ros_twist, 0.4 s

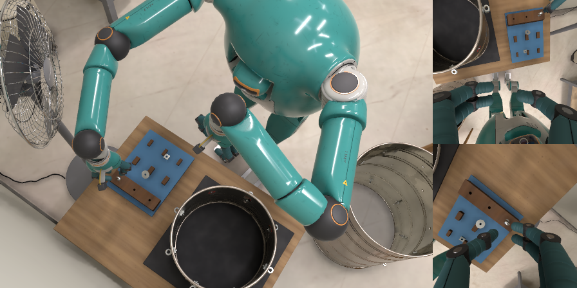R 593 -79 97, -5 5 -100, 81 -58 -8, 21, tips 0 -20 145, 12 19 147, -12 19 146. L 362 90 276, 0 -12 -99, 1 -99 12, 33, tips 0 25 129, 12 -24 130, -12 -24 130. Base. Camera 644 344 1253, -27 -24 -93, -74 68 4

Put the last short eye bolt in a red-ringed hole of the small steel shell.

right_twist: {linear: {x: -0.007, y: -0.020, z: -0.031}, angular: {x: -0.11, y: -0.11, z: 0.20}}
right_gripper: {position: 0.022}
right_thumb: {thumb_x: 0.000, thumb_y: 0.000, thumb_z: 0.000}
right_index: {index_x: 0.000, index_y: 0.000, index_z: 0.000}
right_middle: {middle_x: 0.000, middle_y: 0.000, middle_z: 0.000}
left_twist: {linear: {x: -0.012, y: -0.009, z: -0.002}, angular: {x: 0.03, y: 0.07, z: 0.11}}
left_gripper: {position: 0.033}
left_thumb: {thumb_x: 0.000, thumb_y: 0.000, thumb_z: 0.000}
left_index: {index_x: 0.000, index_y: 0.000, index_z: 0.000}
left_middle: {middle_x: 0.000, middle_y: 0.000, middle_z: 0.000}
cmd_vel: {linear: {x: 0.000, y: 0.000}, angular: {z: 0.000}}
